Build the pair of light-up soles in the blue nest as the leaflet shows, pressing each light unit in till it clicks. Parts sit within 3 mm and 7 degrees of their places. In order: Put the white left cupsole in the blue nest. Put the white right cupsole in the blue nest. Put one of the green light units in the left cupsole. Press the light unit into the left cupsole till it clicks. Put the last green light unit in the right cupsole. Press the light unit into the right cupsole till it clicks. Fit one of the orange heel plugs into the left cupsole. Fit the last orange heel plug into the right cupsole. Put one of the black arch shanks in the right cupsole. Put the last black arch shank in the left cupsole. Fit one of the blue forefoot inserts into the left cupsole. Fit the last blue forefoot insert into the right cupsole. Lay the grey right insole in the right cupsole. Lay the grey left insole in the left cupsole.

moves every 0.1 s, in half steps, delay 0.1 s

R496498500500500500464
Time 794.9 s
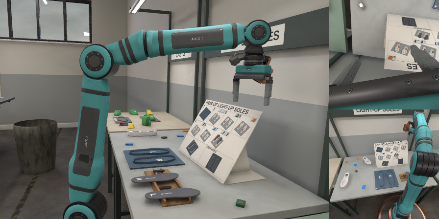C509 R571524465500600500437500578110

R492498510500496500500
R482502524500490500500
R469508548500478500500
R455514573500468500500
R443520595500458500500
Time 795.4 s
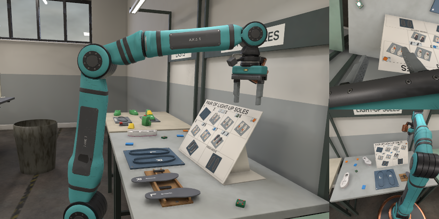C509 R567526472500600500430500571074

R435524609500452500500
R432526617502446500500
R430526621502444500500
R430526623502444500500
R428526623502446500500
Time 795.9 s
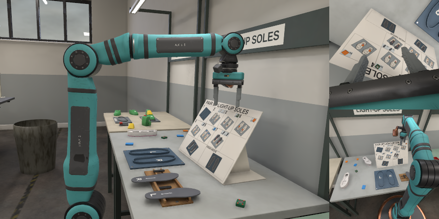C509 R554532495500600500409500540074

R428526623502446500500
R428526623502446500500
R430526623502446500500
R430526621502446500500
R430528621502446500500
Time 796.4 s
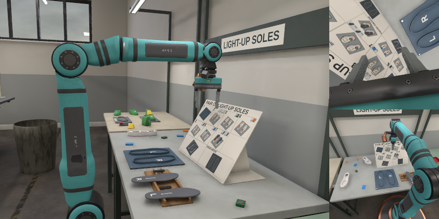C509 R539538521500600500400500502074

R430526621502444500500
R428528623502444500500
R430526623502444500500
R430528623502446502500
R430526623500446502500
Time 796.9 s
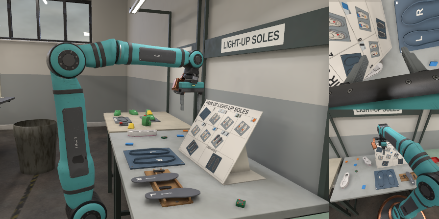C509 R524544546501600500407500463074

R430528623500446502500
R430528623502444500500
R430528623502444500500
R430526621502446502500
R430526623502446502500
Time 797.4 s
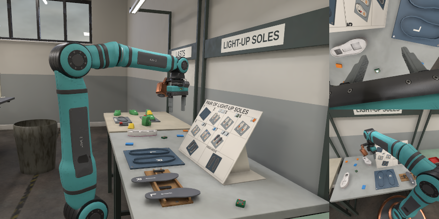C509 R510550572501600499429500430074

R432528623502446502500
R430528623502444502500
R430528621502444500500
R430528623502444500500
R430526623502446500500
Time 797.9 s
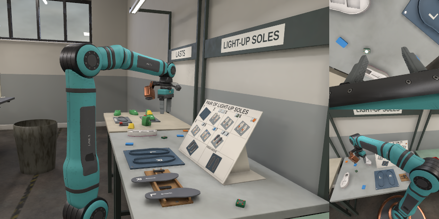C509 R495556597501600500462500408074

R432528623500446502500
R432530621500446502500
R432534621500446502500
R432538619502446502500
R437546609502448502500
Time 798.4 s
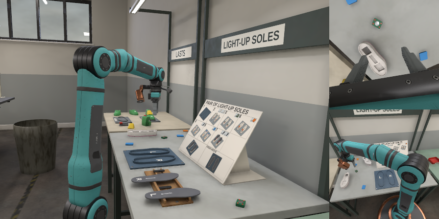C509 R481563622500600499500499400074

R447552593502452500500
R461552567502464500500
R475546540502478500500
R488532518
hold
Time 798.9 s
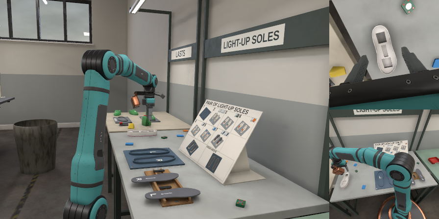C509 R473573636500600500524500403074

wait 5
R500496496
hold
R500494496
hold
hold
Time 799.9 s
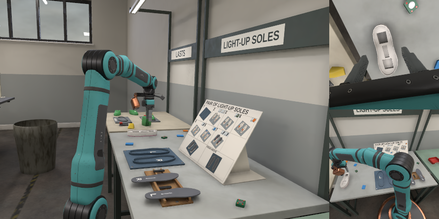C509 R473574636500600500524500403074

hold
R500512498
R500528498
R502548498
R504560500
R504568500500500500500
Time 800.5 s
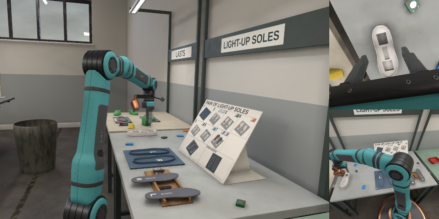C509 R473579637500600500524500403074

R502570500
R500560498
R500550498
R500534498
R500522498
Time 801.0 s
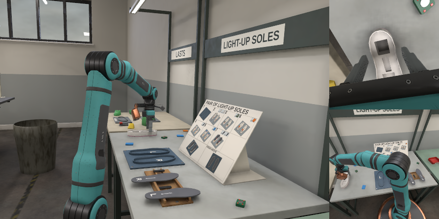C509 R473593637500600500524500403074

R500510498
hold
hold
R500498498500500500474
hold
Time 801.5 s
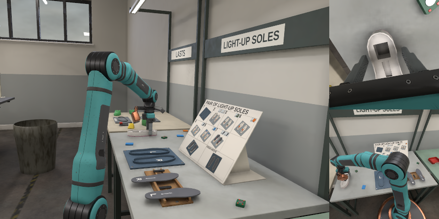C509 R473595637500600500524500403074

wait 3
R500496498500500500492
hold
hold
R500480498
R498460496
R498436490500504500500
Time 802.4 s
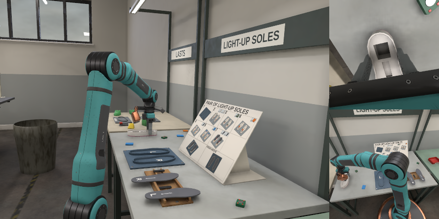C509 R474594637500600500524500403054

R498424478500510500500
R498428462500530500500
R497440446500552500500
R497460430500568500500
R497476424500574500500
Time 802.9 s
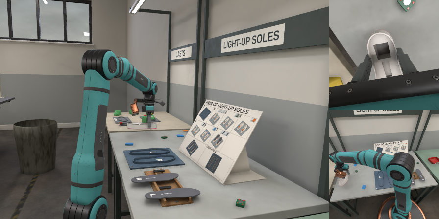C509 R473581631500600500505500400054

R497486418500574500500
R497492418500574500500
R495494418500574500500
R495496418500574500500
R495496418500574500500
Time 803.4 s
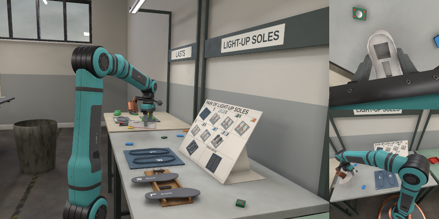C509 R473579614500600500453500412054

R497498416500574500500
R497496418500574500500
R495496418500574500500
R495498418500574500500
R495498418500574500500
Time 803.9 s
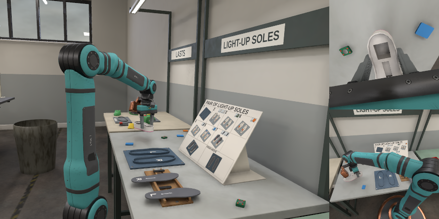C509 R472579598500600500414500449054

R495496418500574500500
R495496418500574500500
R495496418500574500500
R495498418500574500500
R495498418500574500500
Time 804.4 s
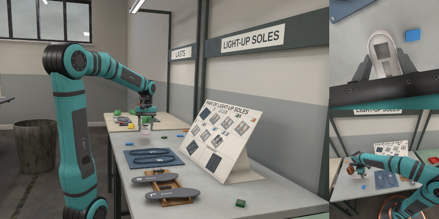C509 R471579581499600500400499501054

R495498418500574500500
R495498418500574498500
R495498420500574498500
R495498420500574498500
R495498420500574500500
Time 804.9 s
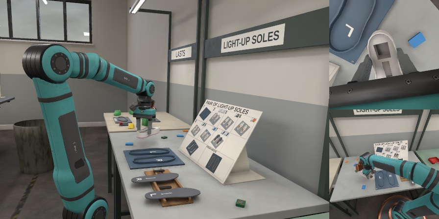C509 R470579564500600500415500553054

R495500418500574500500
R495502418500574500500
R495508420498574500500
R495514424498570498500
R497520440498552498500
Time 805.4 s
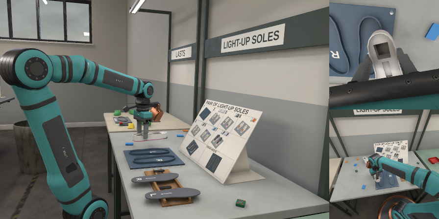C509 R470580547499600501455499589054

R497522458500530498500
R498518478
hold
hold
R500498498
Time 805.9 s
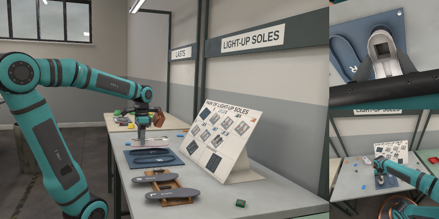C509 R469584540500600500472500596054

hold
hold
R498512498
R496528498500502500500
R496542498
R496544500
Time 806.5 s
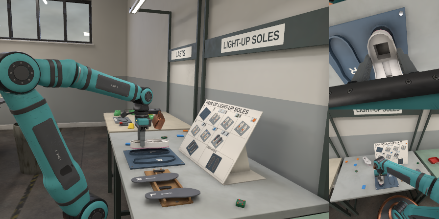C509 R469588540500600500472500596054

R498536498
R498526498
hold
hold
R500500500
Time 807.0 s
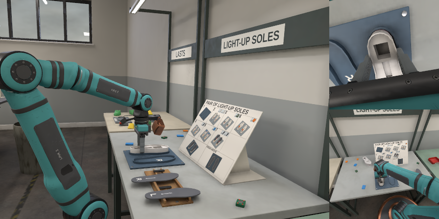C509 R469593540500600500473500596054

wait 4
R498498500
R498498502
hold
hold
hold
R498500498500500500517
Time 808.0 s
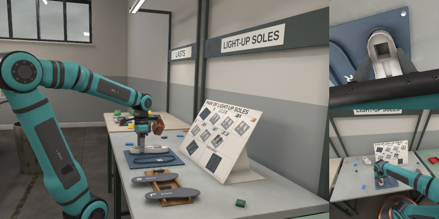C509 R469593540500600500473500596054

hold
hold
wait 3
R500480500
R502462502
R514436512500498500500
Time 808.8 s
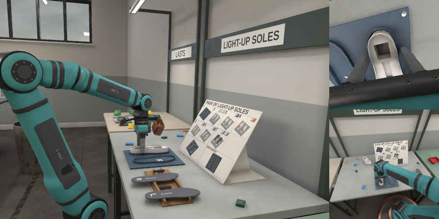C509 R469592540500600500473500596071

R530424524500496500500
R559432547500492500500
R583450567500488500504
R599474581500484500500
R607490587500482500500
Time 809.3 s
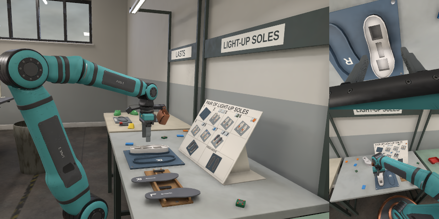C509 R479580548500600500468500595075

R607498587500482500500
R607500587500482498500
R607498587500482498500
R607498587500482498500
R609498587500482500500
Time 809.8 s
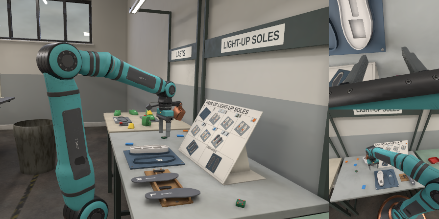C509 R502579567500600500456500590075

R609498587500484500500
R607498587502484500500
R607498587502484498500
R607498587502482498500
R607500587500482498500
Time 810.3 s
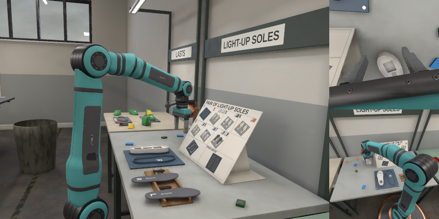C509 R524579586500600500445500583075

R607506587500482500500
R605514583500482500500
R593526573500484500500
R577538559502486498500
R549542539
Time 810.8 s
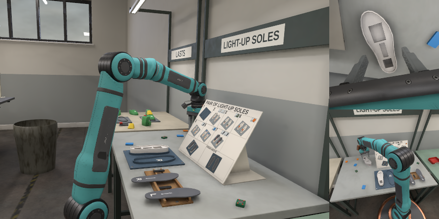C509 R546582603499600499435500576075

R526540522
R508526508
hold
R500502500500500500500
hold
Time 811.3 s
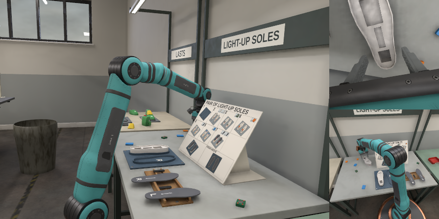C509 R551589607500600500433500574075

hold
hold
R498496498
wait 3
R500510498
R500520498
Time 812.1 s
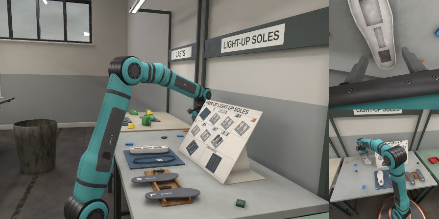C509 R551589607500600500433500574075

R500530498
R498528498
R498522498
R498516498
hold
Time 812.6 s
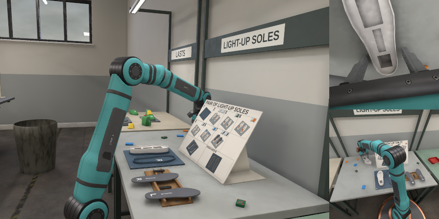C509 R551595607500600500433500574075

R500504498
hold
R500498498500500500474
hold
hold
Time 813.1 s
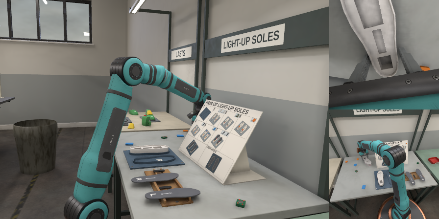C509 R551595607500600500433500574054

R498498500500500500492
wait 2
R500480498
R498458496
R484428492
R464412486
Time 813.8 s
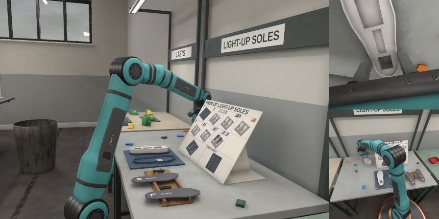C509 R551590607500600500433500574054

R430418477
R402440467500496500500
R389466459500480500500
R391484453500460500500
R401494447500440502500
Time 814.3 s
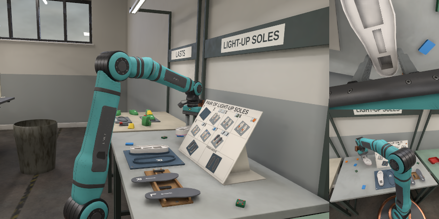C509 R533579601501600500426500567054

R409498439500430502500
R415498429500424502500
R421498423500422500500
R429496417500422500500
R435496413500424500500
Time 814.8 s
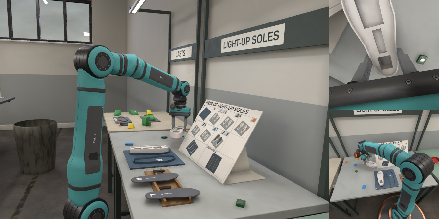C509 R515579586501600501402500519054

R439496409498424502500
R441498407498424502500
R443498405498422500500
R447498403500422500500
R449496403500422500500
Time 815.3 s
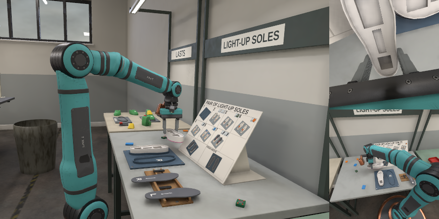C509 R503579567500600500407500464054

R451498403498424500500
R453498403498424500500
R453498401498422500500
R451496401498422500500
R451496401498422500500
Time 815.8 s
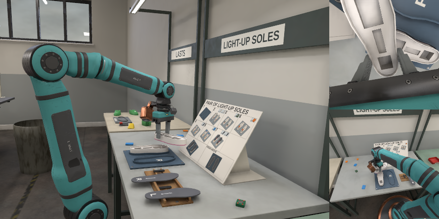C509 R493579547500600500441500420054

R451496403498424500500
R453498403498422500500
R451500401498422500500
R453502403500422500500
R453508405500426500500
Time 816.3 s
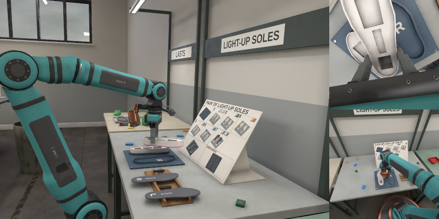C509 R483579526500600500493500400054

R455514411498430500500
R465520430498450498500
R477524452498470500500
R490518476
hold
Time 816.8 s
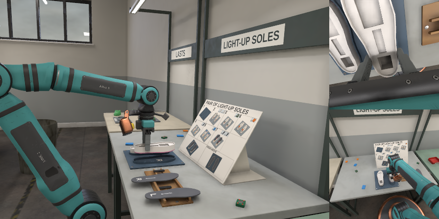C509 R477583513499600500527500404054

hold
hold
R500498500500500498500
hold
hold
R500514498
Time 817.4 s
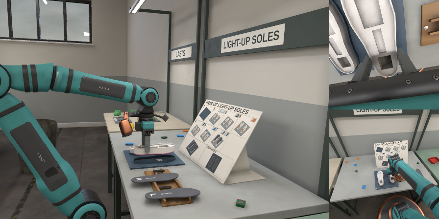C509 R477584512500600500527500404054

R502530498
R502542498
R500544500
R500536500
R498526500
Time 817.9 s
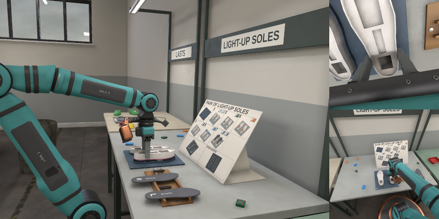C509 R477591512500600500527500404054

R500514500
R500504500
hold
hold
R500498498500500500517
hold
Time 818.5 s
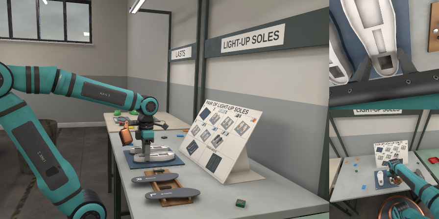C509 R477593512500600500527500404055

hold
hold
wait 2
R500482500
R500460504
R504434522500506500500
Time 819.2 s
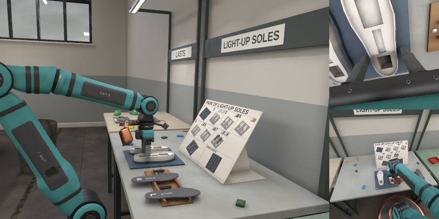C509 R477591512500600500527500404071

R509422546500512500500
R517434582500522500500
R521456612500530500475
R526478634502536500500
R528492644502538500500
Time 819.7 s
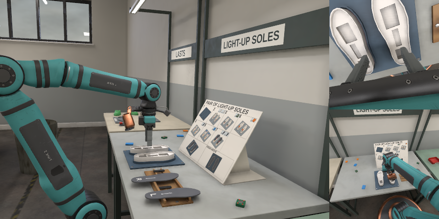C509 R480579529501600499512499401071

R528498646502540500500
R528500646502540502500
R528500646502540502500
R528500644502540500500
R528500644502540500500
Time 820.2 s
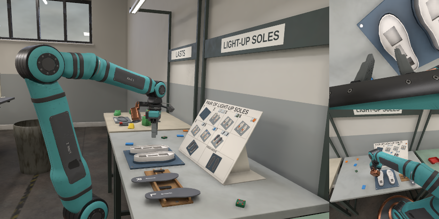C509 R486579559500600499483499401046

R528500644502540500500
R528500644502538500500
R528500644502538500500
R528500644502540500500
R528504644502540500500
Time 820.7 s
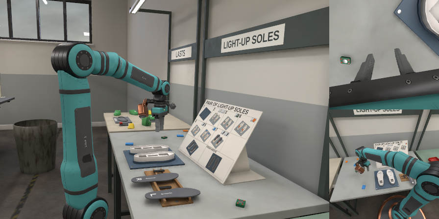C509 R492579589500600499456499410046

R528514642502540500500
R526526636502538500500
R522546616502536500500
R517562588502532500500
R511566554502522500500
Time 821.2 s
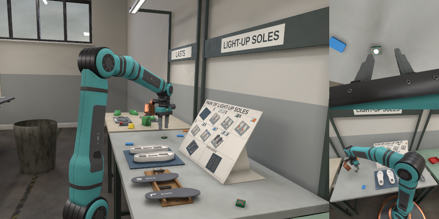C509 R497585616500600499433499425046

R506554526502512500500
R502532508
R502514500
hold
hold
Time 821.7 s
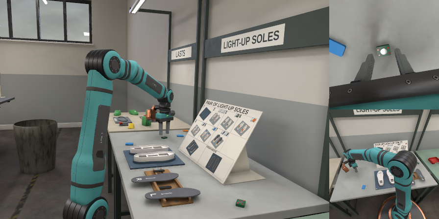C509 R497593619500600500429500429046

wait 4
R500496496
hold
hold
R500508496500504500500
R500518498
R502524498
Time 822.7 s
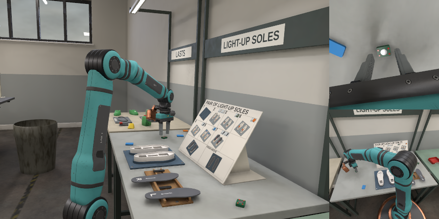C509 R498593619500600500429500430046

R500520498
R500512498
hold
hold
R500498498500502500482
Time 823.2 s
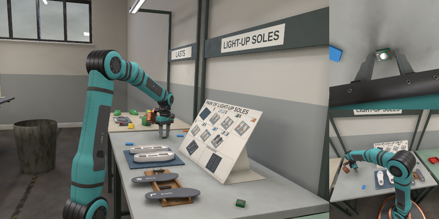C509 R498597619500600500428500430046

hold
hold
R500496498
hold
R500496498500500498495
hold
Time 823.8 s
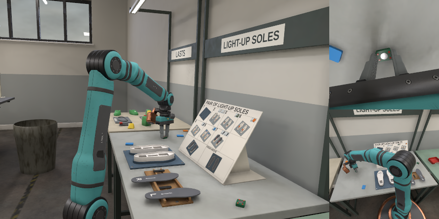C509 R498597619500600500428500431031

hold
hold
R500480496
R500458496
R496426488502504500500
